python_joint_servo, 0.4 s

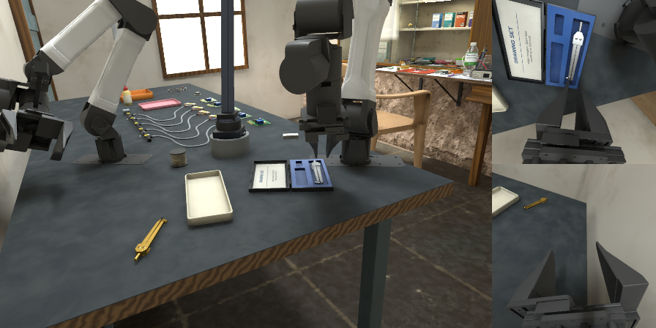R joints -46 -34 158 34 30 85, 286 -288 122, 75 48 -46, 66 -61 44, 75. L joints 24 -17 132 67 90 29, 179 224 65, -4 2 -100, -9 100 3, 18. Camera 815 213 298, -91 -20 -37, -18 98 -7
right.servo_j([-0.795, -0.589, 2.765, 0.585, 0.516, 1.484])
right.gripper.move(0.075)
left.servo_j([0.421, -0.301, 2.310, 1.178, 1.578, 0.510])
left.gripper.move(0.018)

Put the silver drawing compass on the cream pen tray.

left.servo_j([0.415, -0.281, 2.345, 1.132, 1.562, 0.503])
